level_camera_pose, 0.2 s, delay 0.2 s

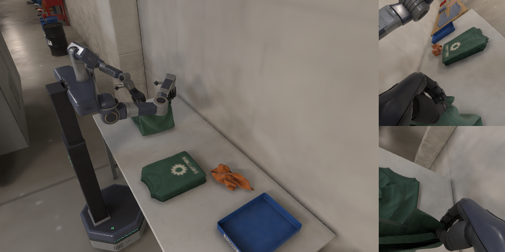R -160 978 1708, 1 100 -5, -11 5 99, 0, tips 15 44 122, 17 58 126, 3 56 124, -12 52 121, -27 53 109. L -373 979 1581, 8 99 -7, -77 10 63, 0, tips 17 -47 121, 20 -61 126, 4 -57 125, -13 -53 122, -28 -55 109. Base. Camera 1231, 0 59 81, 100 1 0
R460745677501600495489505599000t500500500i500500500m500500500r500500500l500500500 L407745645508599493423510563000t500500500i500500500m500500500r500500500l500500500 B500500500

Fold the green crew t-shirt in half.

R460745676t504527485i503480492m501493496 Lt503475486i500521492m501508496r500499500 B501502502
